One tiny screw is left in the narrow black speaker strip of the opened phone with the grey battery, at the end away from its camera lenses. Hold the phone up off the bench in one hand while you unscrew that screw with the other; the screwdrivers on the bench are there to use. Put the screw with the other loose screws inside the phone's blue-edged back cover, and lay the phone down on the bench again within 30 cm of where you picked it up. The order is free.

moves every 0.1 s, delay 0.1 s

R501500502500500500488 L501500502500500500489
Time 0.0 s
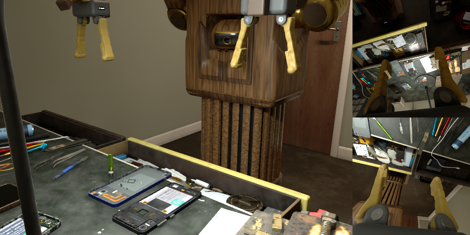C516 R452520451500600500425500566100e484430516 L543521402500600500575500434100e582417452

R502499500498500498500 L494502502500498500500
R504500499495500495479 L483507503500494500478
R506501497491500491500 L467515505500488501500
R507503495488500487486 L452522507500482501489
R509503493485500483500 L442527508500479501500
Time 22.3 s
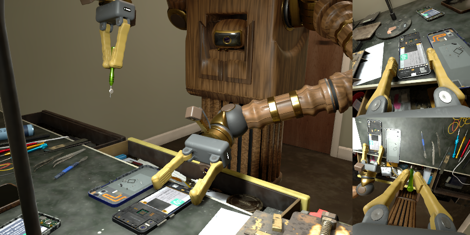C516 R468522426495597475430515570008e495433507 L501570379443537427421500561070e604520410

L514499518
L516499519
L515499520
L515499519
L514499517
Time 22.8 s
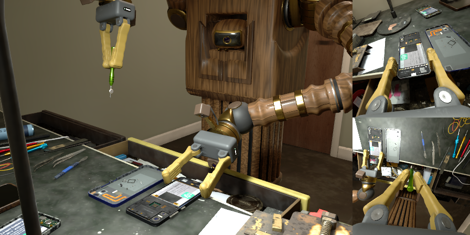C516 R468522426495597475430515570008e495433507 L506570386443537427421500561070e607521410

L511499514
hold
L504499505500500500509
hold
hold
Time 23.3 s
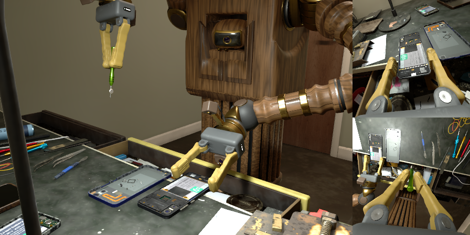C516 R468522426495597475430515570008e495433507 L510570390443537427421500561072e610521410

hold
hold
hold
L500504501500501500500e494506502
L500508500
L500508500
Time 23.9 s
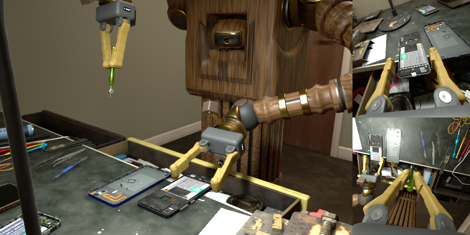C516 R468522426495597475430515570008e495433507 L510570390443537427421500561079e610521411

hold
L501501501
hold
L501499502500500499460
L501499501500500499460
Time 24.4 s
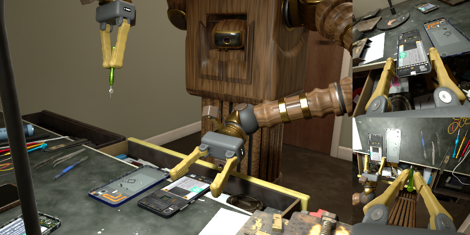C516 R468522426495597475430515570008e495433507 L510572390442537427421500562079e610522411

L501499501500500500460
L501499501500500500490
L501500501500500500490
L501500501500500500490
L501500501500500500490
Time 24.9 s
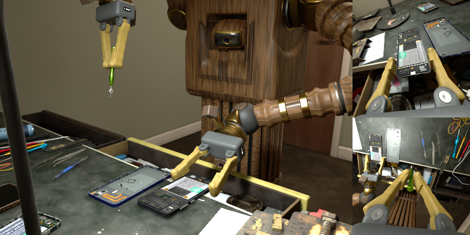C516 R468522426495597475430515570008e495433507 L510572390443538427421500562073e610522411

hold
hold
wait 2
Re485515491
Re475515494
Re466517497
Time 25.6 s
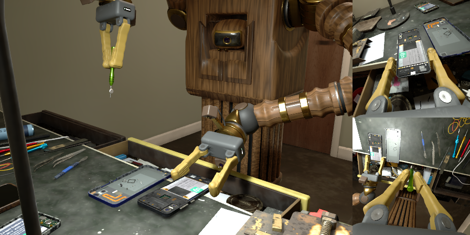C516 R468522426495597475430515570008e495433507 L510572390443538427421500562073e610522411

Re460519499
Re458521500
Re458524500
Re459526499
Re460529499
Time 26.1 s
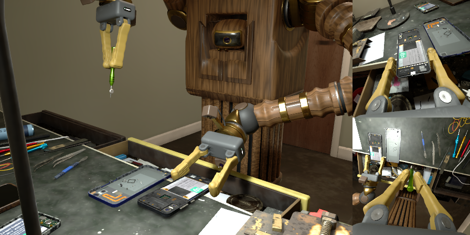C516 R468522426495597475430515570008e483434511 L510572390443538427421500562073e610522411

R501498501500497501500e462531498 L501498501
R501498501500484504500e468530496 L501490501
R501498501501473507500 L501479501
R501499502501476507500 L499465502499501501500
L495455505498502501490
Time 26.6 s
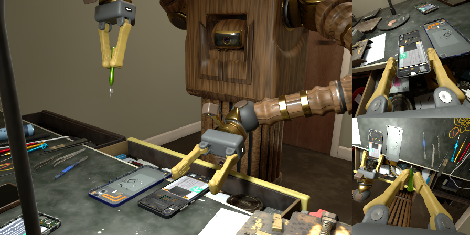C516 R468522426495597475421512560008e471440514 L510570390443538427421500562071e611521411

R502499502500494502500 L485456513497505501490
R504499501 L474462522495509501490
R514499498502499500500 L463474531493512501500
R527500495504499499500 L458484536492514501500
R542500492507500498500 L458491536492514501500
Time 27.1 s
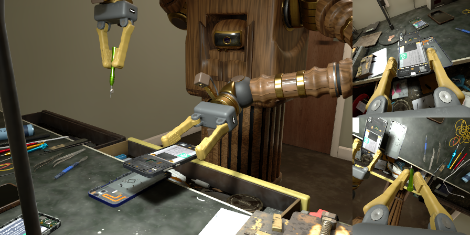C516 R469522426495597475413508549008e471440513 L503555396437535431427502568071e607516408

R550503490508500498500e520526465 L462494534493514501500e466509505
R548509490507500498500e516532463 L469495528495511501500
R539517491506500498500 L478497520496508501500
R524522493 L487497512
R513522496
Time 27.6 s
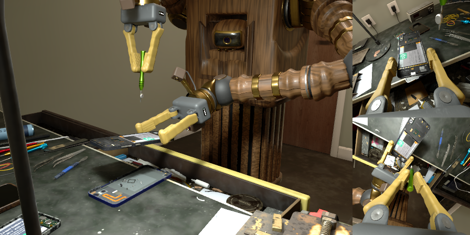C516 R485525422497599485414505550008e479445504 L488553407426528440439508579071e596518409

R506515499
R503508501
L501499502
hold
hold
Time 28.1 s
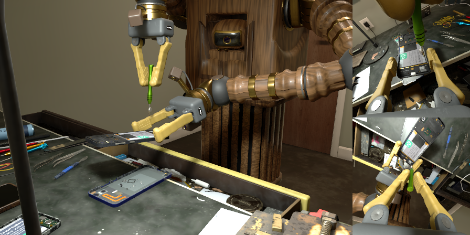C516 R488531420498599486414505550008e480448501 L486553409424528441441509580071e595519409

R501499502500503500500
R501499502500521498500
R501498502499542495500
R501498502499559492500
R501498502498566491500e511508490
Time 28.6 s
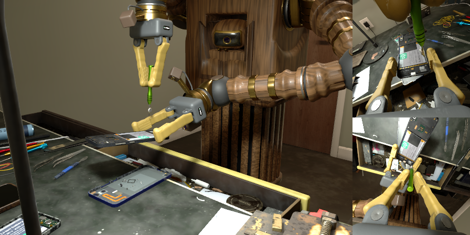C516 R488531420497599487431508572008e482448500 L486553409424528441441509580071e595519410

R501499502498568491500
R501499502498569491500
R501499502498569490500e508510490
R502498502498569490500e502513490
R501498502498569490500e496515491
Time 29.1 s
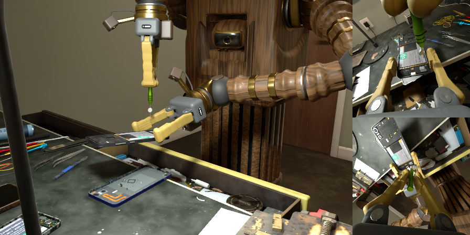C516 R488531420498599487520514597008e489444500 L486553409424528441441509580071e595519409

R501500502499566491500e493518491
R500506501499548494500
R498513500500527498500
R497516499501511500500
R497515499501504501500
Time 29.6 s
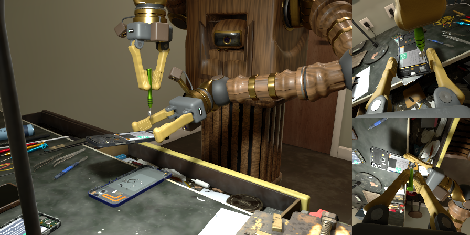C516 R488533420498599487579510561008e489445499 L486553409424528441441509580071e595519409

R499510500
R500505501
hold
hold
hold
R501500503499505501500e491518493
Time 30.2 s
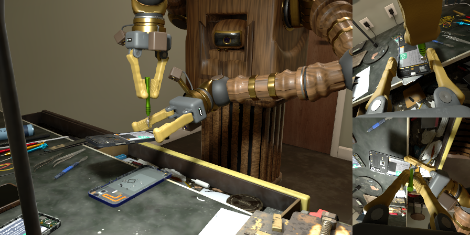C516 R487537419497599488580510559008e490448497 L486553409424528441441509580071e595519409

R502501503499510501500
R502502503498515501500e493516493
R502502503498517501500
R503501504498516501500e495515493
R502501504498514501500e494515494
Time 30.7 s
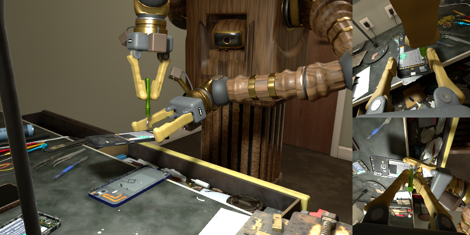C516 R487538419494599487587511547008e489448497 L486553409424528441441509580071e595519409

R502500503498509501500
hold
hold
hold
hold
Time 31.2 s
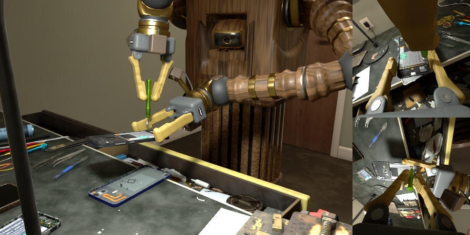C516 R487538420491599486592513536008e489448497 L486553409424528441441509580071e595519410

R502500502
Re491519492
R502503502
R501504501500497500500
R502503501501477503500
R501502501502455505500e477525496
R501501502502438507500
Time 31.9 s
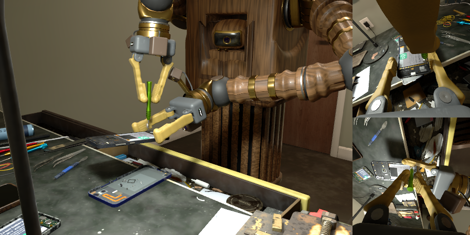C516 R487539419491599486590514542008e488449497 L486553408425528441440509580071e595519410

R501501502503431508500e469529499
R501501502503428509500
R501501501503426509500
R500501501503426508500
R500501501503426508500
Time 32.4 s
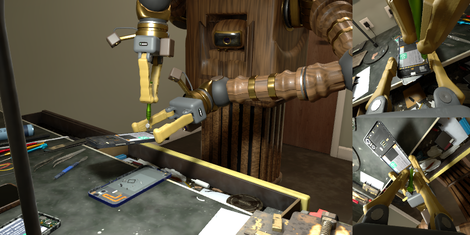C516 R488539419494598484519517597008e479453499 L486553409424528441441509580071e595519410

R501501501503426508500
R502501502502426509500
R502501502502426509500e487533493
R502501502502426509500
R501502502503426509500
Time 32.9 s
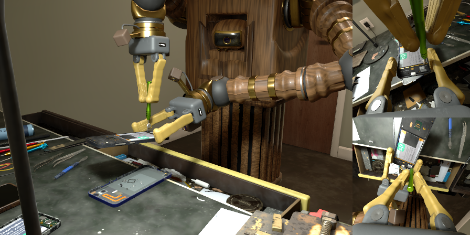C516 R488539419499599485425509566008e473458499 L486553409424528441441509580071e595519410

R501502502503426509500
R502501502503426509500e499530490
R501501502503426508500
R501501502503426508500
R501502502503426508500
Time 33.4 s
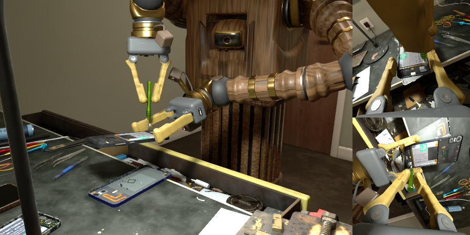C516 R488539419500599489405497470008e470465498 L486553409424528441441509580071e595519410

R502502503503426509500e506523490
R502501503503425509500
R502501503503425509500
R501501502503426509500e505519492
R501502503502426509500
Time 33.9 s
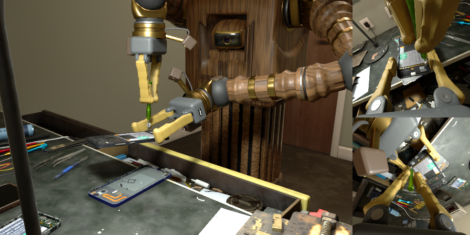C516 R488539419497600493478493403008e471468497 L486553409424528441441509580071e594519410

R501502503502426509500
R501502503503426509500e502516495
R501501502503426509500
R501501502503426509500
R501500502503429508500e499515497
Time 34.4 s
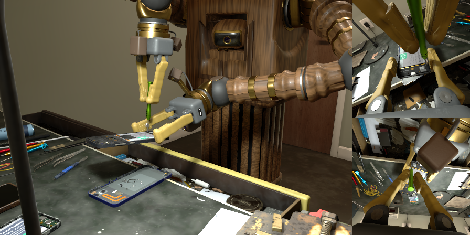C516 R488539419492599492572500431008e470470497 L486553409424528441441509580071e594519410

R501497503502448506500
R501494503501474503500
R501495503499510499500
R502496503498540496500e508508492
R502497502498559493500e510509491
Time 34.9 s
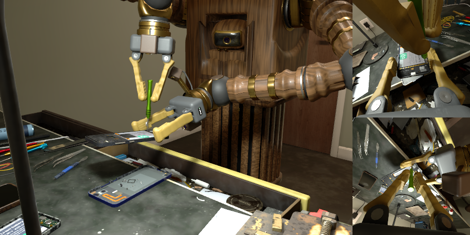C516 R488538420491599489598507482008e468470498 L486553409424528441441509580071e595519409

R502498502497568492500
R502499502497571492500
R501498502497572492500e508509493
R501498501497572492500
R501499502497572491500
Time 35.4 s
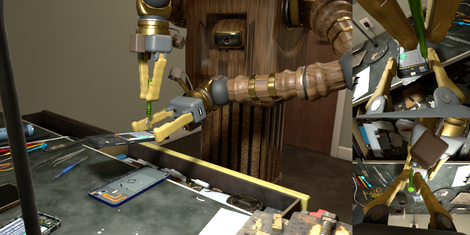C516 R488538420493600492547496412008e470468497 L486553409424528441441509580071e595519410

R501499502497572491500e505507495
R501499502497572492500
R501498502497572492500e503507496
R501499502497572492500
R501499502497572491500
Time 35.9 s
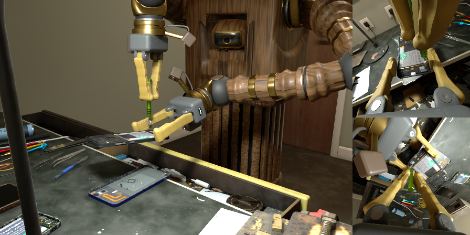C516 R488538419498600492450493414008e470466498 L486553409424528441441509580071e595519410

R501499502497572491500e502505497
R500498502497572491500
R501499502497572492500
R501499502497572492500e506500497
R501499502497572492500
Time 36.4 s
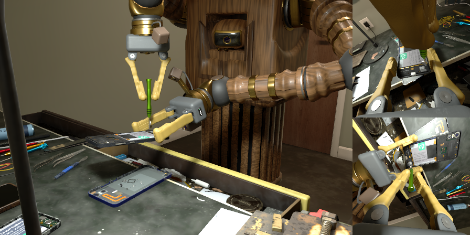C516 R488538419501599488400501497008e470463499 L486553409424528441441509580071e595519410

R501499502497572491500
R500498502497572491500e509499495
R501498502497572491500
R501499502497572492500e511502493
R501499502497572492500
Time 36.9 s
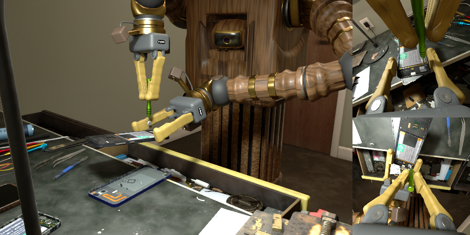C516 R488538419499599484445512583008e474456500 L486553409424528441441509580071e595519410

R502499503497572492500e513503491
R501498503496573492500
R502499503496573492500e516504489
R502499503496572492500
R501499502497568492500
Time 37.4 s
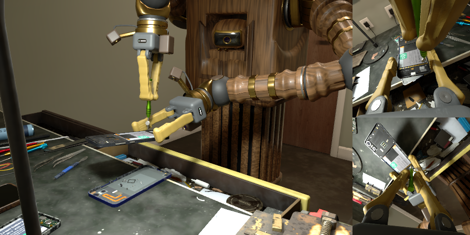C516 R488538420494599484543517589008e481451499 L486553409424528441441509580071e595519410

R501498501498550494500
R501498501
hold
hold
R501499503499501500500
